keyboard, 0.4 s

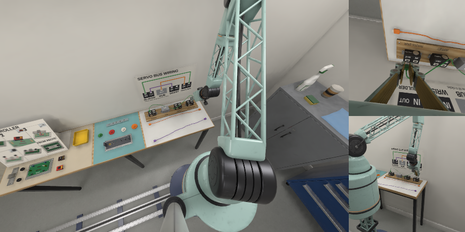R 180 853 736, -20 83 53, -94 -1 -34, 15. Base. Head -17 58. Camera 968, 0 85 53, 100 0 0

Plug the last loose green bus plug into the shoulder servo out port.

> a1 f5 w1 x15
